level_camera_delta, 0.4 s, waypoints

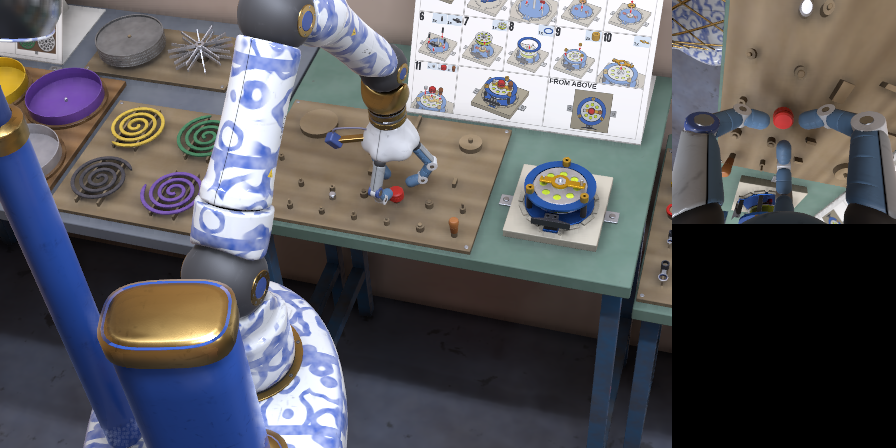R -34 1284 1335, 1 100 1, 49 -1 87, 36, tips 0 -26 132, 23 13 132, -22 13 132. Base. Camera 1317, -7 71 70, 99 10 0

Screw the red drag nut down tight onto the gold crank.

R501512500500500500501t500502500i499500500m501500500 B500500500
